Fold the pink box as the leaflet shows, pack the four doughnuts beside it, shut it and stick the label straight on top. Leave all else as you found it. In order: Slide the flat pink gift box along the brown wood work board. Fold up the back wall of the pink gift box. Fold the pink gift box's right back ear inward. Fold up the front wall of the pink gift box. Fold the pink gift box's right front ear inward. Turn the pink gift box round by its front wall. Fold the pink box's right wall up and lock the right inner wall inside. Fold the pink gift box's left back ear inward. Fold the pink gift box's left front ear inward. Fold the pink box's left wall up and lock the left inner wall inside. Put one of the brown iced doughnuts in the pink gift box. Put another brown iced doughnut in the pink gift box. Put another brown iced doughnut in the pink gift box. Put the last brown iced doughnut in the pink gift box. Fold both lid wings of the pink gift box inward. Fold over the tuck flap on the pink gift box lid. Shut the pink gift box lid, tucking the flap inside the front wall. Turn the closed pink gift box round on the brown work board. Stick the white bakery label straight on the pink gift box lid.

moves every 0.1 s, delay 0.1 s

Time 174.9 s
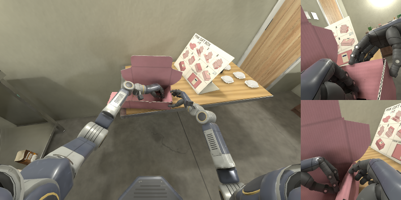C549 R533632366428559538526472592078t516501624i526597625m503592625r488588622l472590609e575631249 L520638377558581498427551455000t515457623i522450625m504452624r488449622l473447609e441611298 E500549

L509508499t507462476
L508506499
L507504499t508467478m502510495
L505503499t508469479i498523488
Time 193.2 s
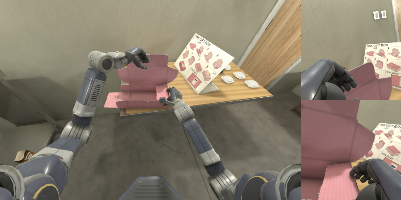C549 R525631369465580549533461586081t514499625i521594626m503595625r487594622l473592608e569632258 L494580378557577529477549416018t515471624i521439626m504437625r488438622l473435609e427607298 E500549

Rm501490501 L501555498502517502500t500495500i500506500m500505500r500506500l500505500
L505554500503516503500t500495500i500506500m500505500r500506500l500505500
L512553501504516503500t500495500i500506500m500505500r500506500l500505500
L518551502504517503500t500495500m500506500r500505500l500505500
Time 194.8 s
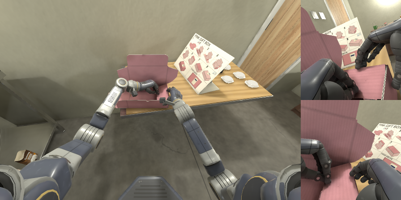C549 R525630369466580550533461586080t514499625i521593625m504595625r487594622l473592608e569632258 L511633379558581501430551451000t513450621i521449625m502452624r488449622l473447609e437612296 E500549

Ri500501500 L512521500t505484492i498514494m502504498
Rm501489500 L514515500t503491495i499510496m502503499
L514511500t502495497i501508498m501501500
L514506499t502496496i502509497e506497503
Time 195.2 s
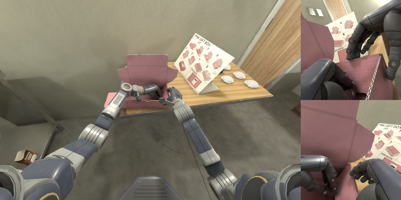C549 R525630369466580550534461586080t514499625i520594625m504595625r487594622l473592608e569632258 L516641380558581501429551451000t514452621i520447626m504452624r488449622l473447609e442612296 E500549

L513503499t500504500i501503499m500499500e504497504
L511501500t499505501i500501500m500498501
L511500500t499503500m499498501
L509498499m499498501
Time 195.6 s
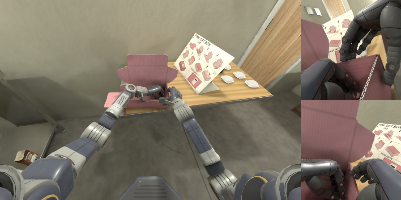C549 R525630369466580550534461586080t514499625i520594625m504595625r487594622l473592608e569632258 L522643379558581501429551451000t514456621i523449626m504452625r488449622l473447609e444611297 E500549

L506497500
L504497499
Lt501500500
Lt501499500
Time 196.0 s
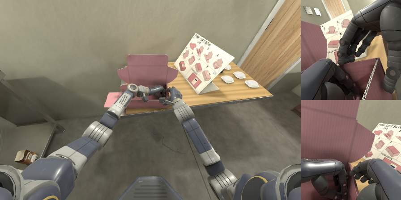C549 R525630369466580550534461586080t514499625i520594625m504595625r487594622l473592608e569632258 L524642380558582501429551451000t512459621i522453624m503450625r488449622l473447609e446611298 E500549

Rm502488501
Li501495502m501501500
hold
R493507499
R493508499497498497500 L502499499m500501499
R493510499497498493500 Lt501499499
R493511499497498491500 L502500498
R494512499497498491500m501488501e505496509
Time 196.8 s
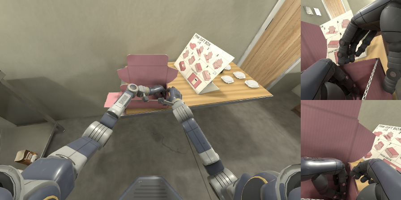C549 R525631369471581550532459585080t514499625i520594625m504595625r487594622l473592608e569631259 L524643380558582501429551451000t512460622i522454624m504451625r488449622l473447609e446611298 E500549

R494513499496498491500 L502501498
R495514499496498491500 L503502499
R495515499496498490500
R495515500495498491500m500487501 L503502498i502494502
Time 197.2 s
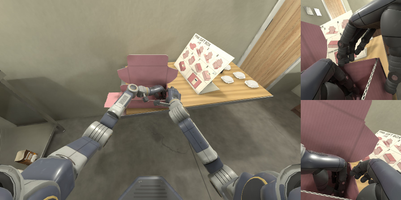C549 R525632370483584551526454585081t514499625i520594625m505595625r487594622l473592608e570631261 L524643380558581502430551451000t512460621i522454624m503451625r488449622l473447609e446611298 E500549

R496515500495498495500m500486501
R496514500m501485501
L503502498
hold
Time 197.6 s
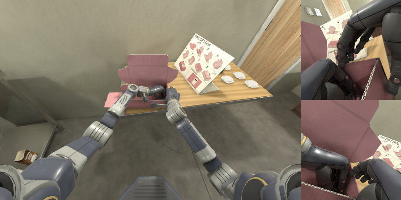C549 R526632370491585552521451585081t514499625i520594625m504596625r487594622l473592608e570630263 L524643380558581502430551451000t512460621i522454624m503451625r488449622l473447609e447611299 E500549

Rm501484501
hold
L503503498
Rm502483501 L503505498499501502500
L503507498499501503500
L503509499499501503500
R497512500m502482501 L503509499498501503500
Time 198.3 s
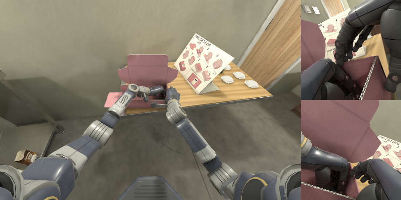C549 R526632370491585552521451585081t514499625i520594625m504596625r487594622l473592608e570630263 L524644380556583501428549451000t512460621i522454624m504451625r488449622l473447609e447610299 E500549

R498506500 L503509499
R499500500 Li501494502
R498497500m501482500
R499495499
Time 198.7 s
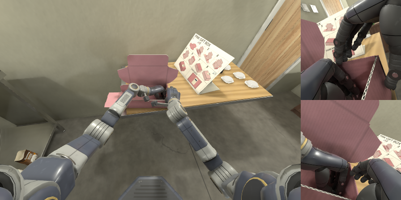C549 R526631370491586549521453586079t514499625i521594625m504593627r487594622l473593608e571630264 L525644380555583500427548451000t512460621i522454624m504452624r488450621l473447609e447609300 E500549

R501496499m501485498
R503498499m501490498
R503500499m501494498
Rm500499499
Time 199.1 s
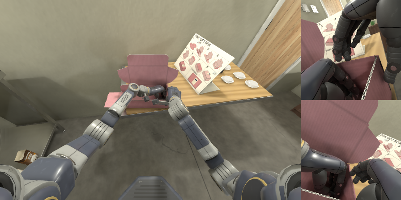C549 R527630369490587548520455587074t514499625i521594625m505582625r487594622l473593608e572629265 L525644380555583500427548451000t512461621i522454624m504452624r488450621l473447609e447609300 E500549

Rm500503500
Rm500505500
Rm500507500
Rm499508500
R502500501m499507500
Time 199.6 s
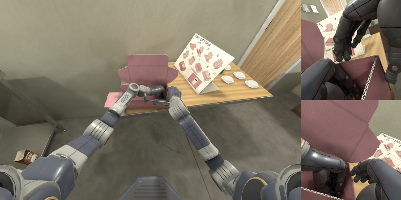C549 R527630369490588547520455587076t514499625i521594625m505587625r487594622l473593608e572629265 L525644380555583500427548451000t512460621i522454624m504452624r488450621l473447609e447609300 E500549

R503501501
R502501501
Rm500501500
hold
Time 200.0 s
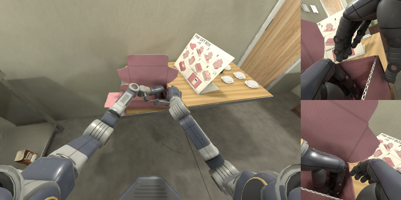C549 R528630370490588547520455587080t514499625i521594625m504593625r487594622l473593608e572629265 L525644380555583500427548451000t512460621i522454624m504452624r488450621l473447609e447609300 E500549

hold
R502502500
R502505500
R501508500
R501508500
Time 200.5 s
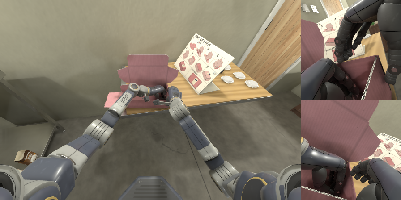C549 R528631370490587547520455587080t514499625i521595625m504594625r487594622l473593608e572629264 L525644380555583500427548451000t512460621i522454624m504452624r488450621l473447609e447609300 E500549

R501510500i501498500
R501512500
R501512501i500495501
R501513501i499493502
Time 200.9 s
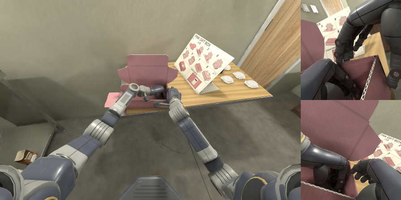C548 R528633370489586549520453586082t514499625i523600624m504594625r487594622l473593608e571630263 L525644381555584500427548451000t512460621i522454624m504452624r488449621l473447609e448609300 E500549

Ri498491502
Ri498488502
R502510502i497486502
Ri497485502
Ri497484503
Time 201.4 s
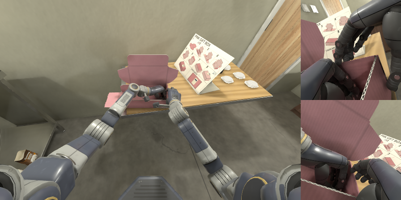C548 R527633370489586550519452586083t514499625i523601624m504594625r487594622l473593608e570631262 L525644381555584500427548451000t512460621i522454624m504452624r488449621l473447609e448609300 E500549

Ri497482503
R503510501i497481503
R502505501i497480502e506497508
R502500501i497479502
R503496500i497480501
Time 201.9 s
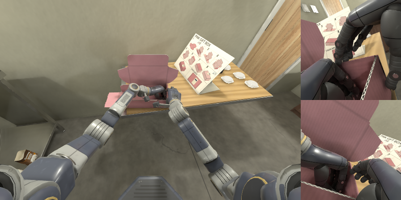C549 R527632370490586550519452586081t514499625i522597625m504594625r487594622l473594607e571630262 L525644380555584500427548451000t512460621i522454624m504452624r488449621l473447609e448609300 E500549

R503493499i498491501
R505495499t501505500i499499500m500499500
R508500500t501500500i500505499m500501500
R507505500i501506499
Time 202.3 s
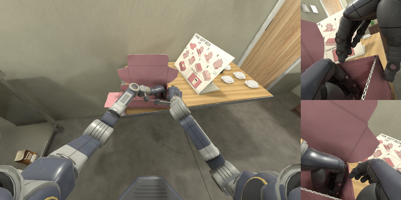C549 R529630370490587548520455587075t515502625i520589626m504594625r487594622l473594607e573629265 L525644380555584500427548451000t512460621i522454624m504452624r488450621l473447609e447609300 E500549

R502510500m500501500
R500513500
R500514500 L502508498
R500513500 L502504498
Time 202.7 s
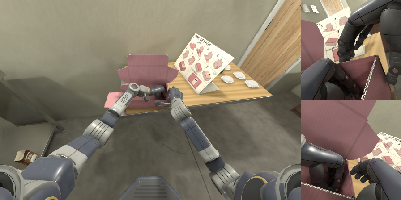C549 R530633370490587548520454587082t515499625i521598625m504594625r487594622l473594607e572630262 L525644380555584500427548451000t512460621i522454624m504452624r488449621l473447609e447609300 E500549

Ri501494501 L503500498
L505499498
Ri502494501 L506497498
L507497497
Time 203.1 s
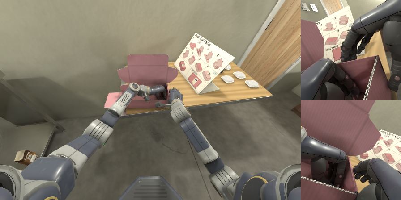C549 R530636369490587548521455587082t515499625i519597625m504594625r487594622l473594607e571631260 L525644380554584499427547450000t512460621i522454624m504452624r488449622l473447609e447609299 E500549

Ri503493502 L508497497
Ri503492502
hold
Ri504491501
Ri504491501
Ri505490501
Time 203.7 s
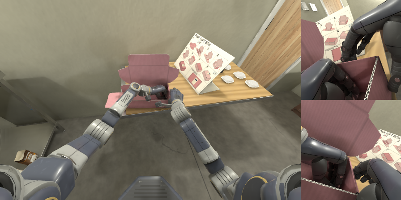C549 R531635369490587548522455587081t515499625i518596625m504594625r487594622l473594607e571631260 L526644379554584499427547450000t512461621i522454624m504452624r488449622l473447609e447609299 E500549

hold
Rt500501500
Ri505490502 L503498498497501500500
Rt499501500i506490502 L503497499494501500500
Ri506489502 L502496499492500500500
Ri506489501 L502496499493500499500
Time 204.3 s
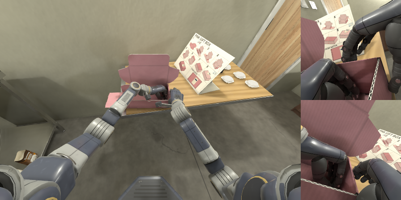C549 R531635369491587548522455586081t515499624i519595625m504594625r487594622l473594607e570631260 L526643379554584495427544449000t512461621i522454624m504453624r488449622l473447609e448608300 E500549

Rt500502500 L502497498496501499500
hold
Ri505490501 L503498498499500500500
hold
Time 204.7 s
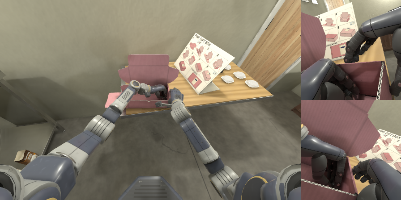C549 R531635369491587548523455586081t515499624i521594625m504594625r487594622l473594607e570631260 L526643379554583490427541446000t512461621i522454624m504453624r488449622l473447609e449606302 E500549

hold
L502503498
R493501498t499503500 L502507498
R498500497 Lt500499500
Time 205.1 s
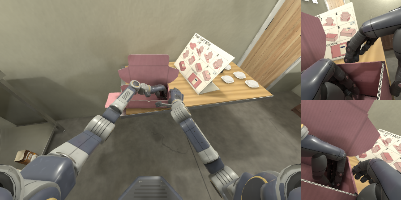C549 R531635370491587548523455586081t515499624i521594625m504594625r487594622l473594607e570631260 L526643380554583490427541445000t512461621i522454624m504453624r488449622l473447609e449606302 E500549

R503498496499496499500t500503500i502494501m500499500r500497500l499499501 L502507498
R504494496499490498500t500508501i499494501m500497501r500494500l500496501e511497498
R504491498499484496500t501509501i498496500m500496500r500497500l500499500
R505489499498482495500t500509501i499496500m500496500
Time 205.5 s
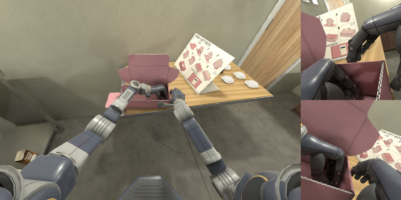C549 R533635369489588546517456588074t515503624i522590626m504593625r487591622l473592608e573631259 L526643380555583490427542446000t512461622i522454624m504452624r488449622l473447609e450605302 E500549

R506489499498481495500t500505500i500498500r500497500l500497501
R506489500498481496500t500504500i500498500m500497500r500499500l500499501 Lt501498499
R506490500498482496500t500504499i501497500m500497500r500498500l500498501
R507490500498483496500t500506499i500495500m500496500
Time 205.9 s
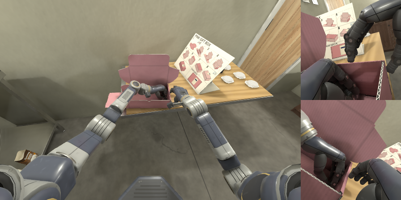C549 R535630369483590540489458590062t515511625i521587626m504589625r487588622l473590609e584625262 L526643380555583490427542446000t512461621i522454624m504452624r488449622l473447609e450605303 E500549

R507490501498482496500t500508499i500494500m500495500r500497500l500497501e534472514
R507490501498482496500t500494500i500501499m500498500e533469515
R507491501498483496500t500493500i500501499m500498500r500497500l499499500
R506490501498483496500
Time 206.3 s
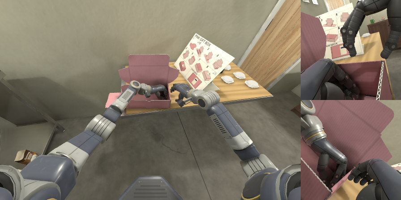C549 R538626369480592532463462585051t515517624i521582626m504584625r487586622l473588609e598614268 L526643380555583490427542446000t512461621i522454624m504452624r488449622l473447609e450605303 E500549

R505489501498482496500t500499500m500501500r500497500l500498500
R504489501498482496500t500507500i500497500m500499500l500496500
R503490500498483496500t500503500m500497500r500497500l500497500
R501491499498483496500t500509499i500495500r500497500l500497500
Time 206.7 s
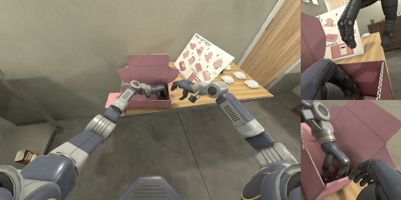C549 R541622369479595524440468573056t515512624i521583625m504584625r487583622l473585610e606603274 L526643380555583490427542446000t512461621i522454624m504452624r488449622l473447609e450605302 E500549

R499492498498482495500t501520497i500488499m500493499r500496500l500496500
R497496498498482495500t500501500i500499500m500499500l500497500
R496499499498483496500t500507499i500494500m500495500r500497500l500496500e496486519
R495502500498483496500t499491501i500503500m500498500l500498500e494486519
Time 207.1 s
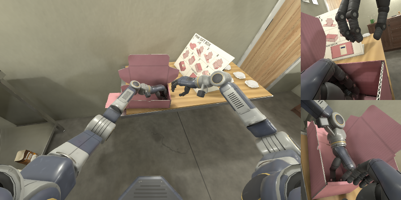C549 R540618368480597516421475555035t516526623i521574625m504578625r487579622l473581609e606596281 L526643380555583490427542446000t512461621i522454624m504452624r488449622l473447609e450605302 E500549

R495505500498483495500t500496501i500499500m500497500r500497500l500497500
R496506501498483495500m500498500
R496506502498482496500t500501500i500498500m500496500r500496500l500497500 Lt501498500
R496506503498482496500t500509499i500497500m500498500
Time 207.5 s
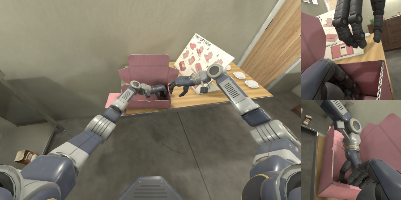C549 R538620368484598509407482533041t515519624i521574625m504576625r487576622l473578609e602591290 L526643380555583490427542446000t512461621i522454624m504452624r488449622l473447609e450605302 E500549

R496506503498483495500t500503500m500498500r500496500l500498500
R496506503498483495500t500506499i500497500m500498500l500497500
R496506503498484496500t501517495i500490498m500494498
R497503502499490497500t500502500i500499500m500499500 Li501495502
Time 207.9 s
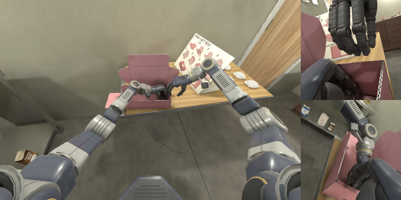C549 R537623369489599502401489508032t515525624i521571625m504572625r487572622l473575609e595586299 L526643380555583490427542446000t512461622i522454624m504452624r488449622l473447609e450605302 E500549

Rt500493502i500502501m500500501
R501500500
hold
hold
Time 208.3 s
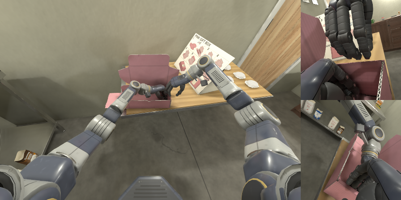C549 R536624369492600500400492499030t515525624i521570625m504571625r487571622l473573609e591584302 L526643380555583490427542446000t512461622i522454624m504452624r488449622l473447609e450605302 E500549

hold
R500500499
R499500499
hold
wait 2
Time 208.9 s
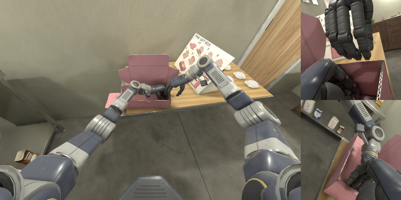C549 R536624369492600500400492499032t515523625i521570625m504571625r487571622l473573609e591584302 L526643380555583490427542446000t512461622i522454624m504452624r488449622l473447609e450605302 E500549

R502503500
R502507500
R502508499 Lt501497500
R501508499e500501500
R501510499m500502501e500501500 L503507498
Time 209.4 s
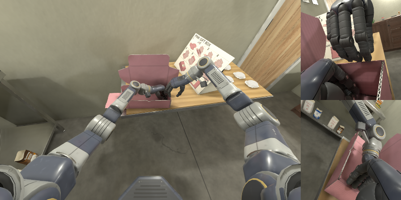C549 R536626370491600500400491499032t515523625i521570625m504569625r487571622l473573609e591585302 L526643380555583490427542446000t512461622i522454624m504452624r488449622l473447609e450605302 E500549

R501512499i500501500 L504507498t501498499
R501515499
R502517499m500504502
R503517499i500503501m499505503
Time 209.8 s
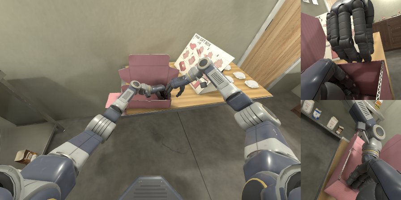C549 R536626370490599501401490499030t515523625i521569625m504568623r487571622l473573609e592585302 L527643380555583491427542446000t512460622i522454624m504452624r488449622l473447609e450605303 E500549

Rm499506504
Rm499507505
Ri501504501m500508505
Rm500508506
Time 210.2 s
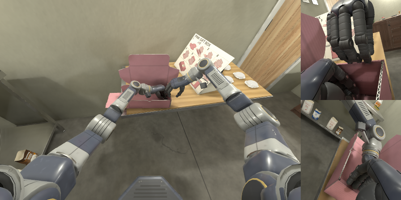C548 R536626370489599501401489499031t515523625i521570625m504568622r487571622l473573609e592586302 L527643381555583491427542446000t512460622i522454624m504452624r488449622l473447609e451605303 E500549

Rm500509506
Rm499510507
R503518499i500499500m499511507 L503507498501501501500
R502520499i499498500m499512508 L503507497503501501500i501494502
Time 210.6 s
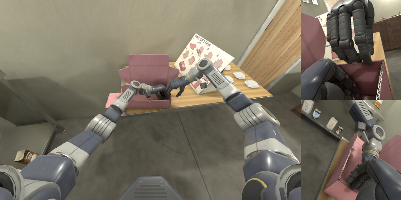C548 R536626370489599502401489499032t515523625i522573626m504567622r487571622l473573609e592586302 L527643381555583491427542446000t512460622i522454624m504452624r488449622l473447609e451605303 E500549

R502522499498500497500m499513508 L504508497503500500500
R503524499m499515509 L504508497503500500500
Rm499516509
L504507498500501501500
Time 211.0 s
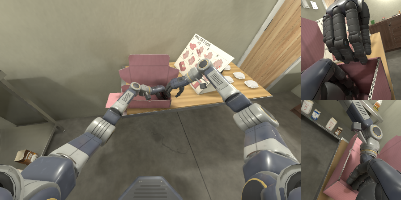C548 R535627371488599502401488499030t515523625i521571626m504565622r487571622l473573609e592586303 L527644381555583497427546449000t512460622i522453624m503452625r488449622l473447609e450608302 E500549

Rm499518509
hold
Rm499519509
hold
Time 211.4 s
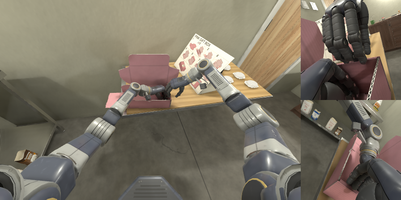C548 R535627371488599502401488499030t515523625i521571626m504566622r487571622l473573609e592586303 L527644381555584497427546449000t512460622i522453624m503452625r488449622l473447609e450608302 E500549

Rm499520509 L503506498
L500503498
L495499498
Rm498519508 L490496500496500498500
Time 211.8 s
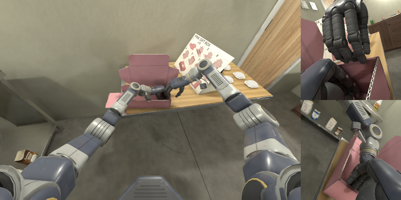C548 R535627371487599502401487499032t515523625i521572626m504568622r487571622l473573609e591586302 L526644380554584497427545449000t513460621i522452625m503451625r488448623l473447609e449608301 E500549

Rm498519508 L488494502495499496500t500499500r500501499
R503524499i501498499 L491497502t501484494i499509497m501504498
Ri501497499 Lt503470483i498518491m501509495
Rm498517508 L500501501499500500500t504467479i497520489m501510494
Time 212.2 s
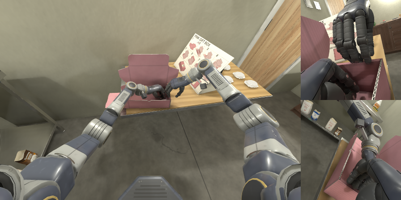C548 R535627371487599502401487499033t515523625i521572625m504569622r487571622l473573609e591587302 L522642380557582494429546447000t513455620i523451625m504451625r488449621l473447609e446609301 E500549

L500501501t503477487i500514493m501508496
Ri500497500 Lt504485492i504509497m502506497
Lt503494496i505503499m502504498
Lt502502500i505499501m502502500
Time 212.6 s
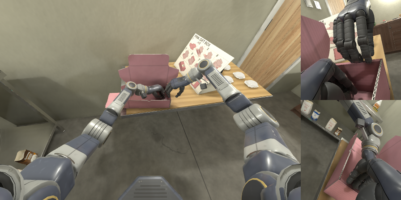C548 R535627371487599502401487499032t515523625i522572625m504569622r487571622l473573609e591587302 L522642380557582493429545446000t511453619i521452625m502450625r488449621l473447609e446609301 E500549

Ri499497499m498516508 Lt500507501i501495501m501501500
L500502502
Ri499497499 L501503503
Ri500497500 Li500498501
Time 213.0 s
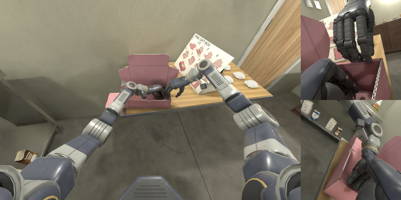C548 R535627371487599502401487499032t515523625i521571625m504568622r487571622l473573609e591587302 L522642380557582493429545446000t512459620i523451625m503450625r488449621l473447609e446609301 E500549

Lt500491496i500502499m501503498
Lt502475488i499512494m501508496
Rm499516508 Lt504466479i497520489m502511494
R503521500 Lt499511504i498493503m501500501
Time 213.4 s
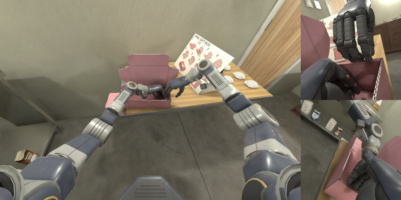C548 R535627371487599502401487499031t515523625i521571625m504568622r487571622l473573609e591587302 L522642380557582493429545446000t513451617i524457622m502450625r488449621l473447609e447608301 E500549

R503512499 Lm502498501
R503501499 Lt498522510m501498501
R501493499 Lt497521509i501494501
R499488499i500499500 Lt496522509i502494500
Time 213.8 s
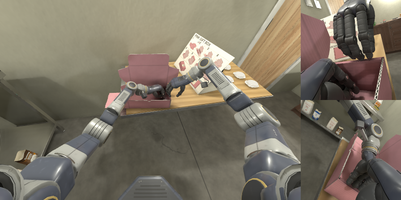C549 R536625370490599501401490499035t515523625i521569625m504577628r487571622l473573609e591585301 L522642380557582493429545446000t513445615i522452625m503452625r488449621l473447609e446608300 E500549

R498488498i500502500m500494498
Rm501489496 Lt496521509i502493500
Rm501489496 Lt496525508i503491502
Lt496522507m500499500
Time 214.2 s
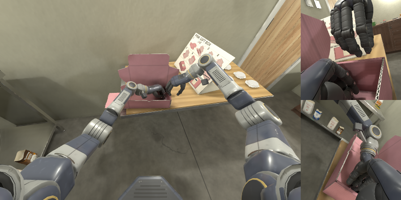C549 R536622369491600500400491499034t515523625i521570625m504575627r487571622l473573609e592584302 L522642379557582493429545446000t514446616i522453622m503452625r488449621l473447609e446609299 E500549

R500498499e500495502 L494499498499499500500i503492503
R499491499 L477492494498495500500i503490503m500497500r500498500l500498500
R499487498 L461486490496492501500t495522507i504487504m499492501r500494500l500494500e468515482
R498491498 L456481489495491501500i502490502m499490501r500493500e467512482
